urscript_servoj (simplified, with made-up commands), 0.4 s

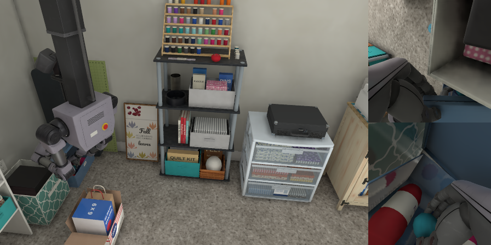R joints 11 -2 37 -124 20 102, 468 -101 118, 4 3 -100, 87 48 5, 37, tips 15 19 124, 23 71 125, 5 72 125, -12 66 121, -32 66 110. L joints 3 -8 88 -152 93 -8, 421 -2 320, 56 -56 -61, 81 23 53, 16, tips 15 -28 124, 21 -57 126, 5 -61 125, -11 -53 120, -29 -54 110. Torso joints 8. Base. Camera -1168 846 1679, 42 -72 -55, -86 -51 1
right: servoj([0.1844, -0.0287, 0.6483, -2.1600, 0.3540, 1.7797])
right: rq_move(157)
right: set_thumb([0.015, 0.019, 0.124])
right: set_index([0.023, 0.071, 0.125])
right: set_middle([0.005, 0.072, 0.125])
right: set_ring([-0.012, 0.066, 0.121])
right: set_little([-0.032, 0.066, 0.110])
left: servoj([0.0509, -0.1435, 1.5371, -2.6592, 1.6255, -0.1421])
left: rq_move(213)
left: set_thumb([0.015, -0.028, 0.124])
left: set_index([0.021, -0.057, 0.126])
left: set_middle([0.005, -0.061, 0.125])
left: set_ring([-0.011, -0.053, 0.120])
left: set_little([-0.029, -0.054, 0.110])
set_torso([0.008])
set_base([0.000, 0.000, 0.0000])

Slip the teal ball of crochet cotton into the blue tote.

right: servoj([0.2883, -0.0795, 0.3430, -1.5851, 0.2376, 1.1575])
right: rq_move(192)
right: set_thumb([0.015, 0.018, 0.124])
right: set_index([0.023, 0.070, 0.125])
right: set_middle([0.005, 0.071, 0.125])
right: set_ring([-0.013, 0.066, 0.121])
left: servoj([0.0530, -0.1480, 1.5327, -2.6622, 1.6234, -0.1413])
left: rq_move(252)
left: set_thumb([0.018, -0.062, 0.110])
left: set_index([0.019, -0.036, 0.117])
left: set_middle([0.005, -0.050, 0.120])
left: set_ring([-0.011, -0.049, 0.119])
left: set_little([-0.030, -0.054, 0.110])
set_base([0.000, 0.000, 0.0006])
